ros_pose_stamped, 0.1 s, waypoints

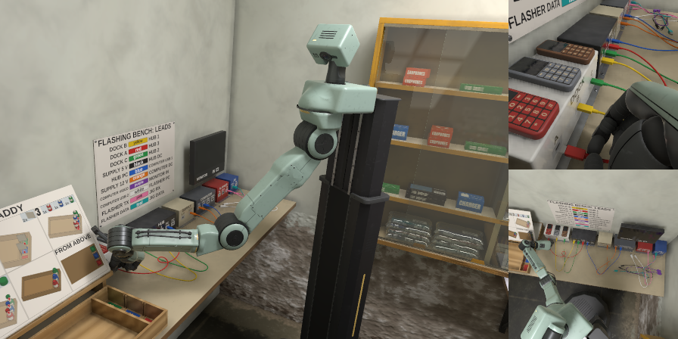R 673 -262 34, 35 -34 -87, -81 -58 -10, 0, tips 22 44 129, 25 62 131, 9 52 82, -14 50 72. Base. Camera 847 951 817, -47 -82 -31, -88 48 7
pose: {position: {x: 0.6731, y: -0.2624, z: 0.0339}, orientation: {x: 0.855, y: -0.453, z: 0.241, w: 0.070}}
gripper: {position: 0.0000}
thumb: {thumb_x: 0.0216, thumb_y: 0.0444, thumb_z: 0.1291}
index: {index_x: 0.0254, index_y: 0.0622, index_z: 0.1314}
middle: {middle_x: 0.0086, middle_y: 0.0523, middle_z: 0.0815}
ring: {ring_x: -0.0139, ring_y: 0.0502, ring_z: 0.0725}
base: {forward: 0.0000, left: 0.0000, turn_left: 0.000}

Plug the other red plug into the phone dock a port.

pose: {position: {x: 0.6746, y: -0.2648, z: 0.0293}, orientation: {x: 0.836, y: -0.460, z: 0.283, w: 0.092}}
thumb: {thumb_x: 0.0224, thumb_y: 0.0476, thumb_z: 0.1279}
index: {index_x: 0.0260, index_y: 0.0574, index_z: 0.1283}
middle: {middle_x: 0.0085, middle_y: 0.0523, middle_z: 0.0816}
ring: {ring_x: -0.0140, ring_y: 0.0501, ring_z: 0.0717}
base: {forward: 0.0011, left: 0.0000, turn_left: 0.000}
